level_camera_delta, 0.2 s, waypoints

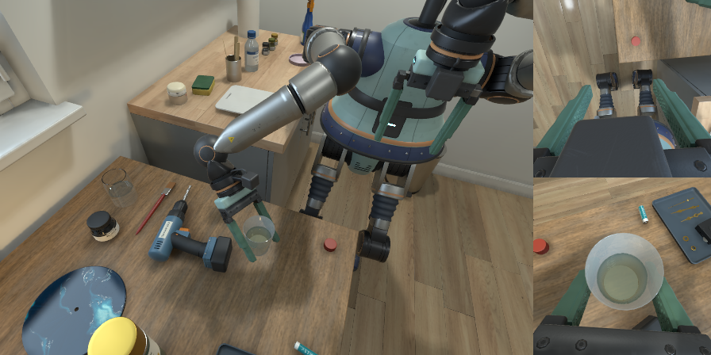R 14 525 293, 48 72 -51, -73 0 -69, 58. L 252 282 365, 0 100 0, -94 0 34, 80. Camera 650, 3 73 69, 100 -4 0

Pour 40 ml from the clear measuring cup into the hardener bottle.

R484447579503525498498 L500500500500500500500
